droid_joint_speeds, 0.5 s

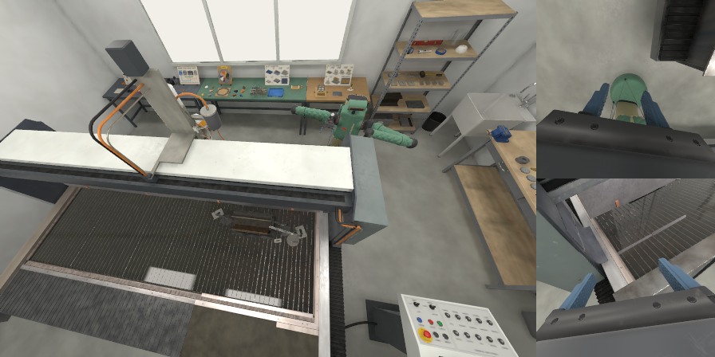R joints 137 60 -92 135 -103 93 -100, 579 -253 369, 83 -13 -54, -16 -99 0, 109. L joints 114 51 -79 124 120 -105 -101, 534 172 250, 0 -1 -100, -1 -100 1, 56. Torso joints 460. Base. Camera 2121 -217 1934, -44 -25 -86, -35 93 -9

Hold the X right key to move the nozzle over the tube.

[0.00, 0.00, 0.00, 0.00, 0.00, 0.00, 0.00, 0.01, 0.00, 0.00, 0.00, 0.00, 0.00, 0.00, 0.00, 0.49, 0.000, 0.027, 0.296, 0.079]
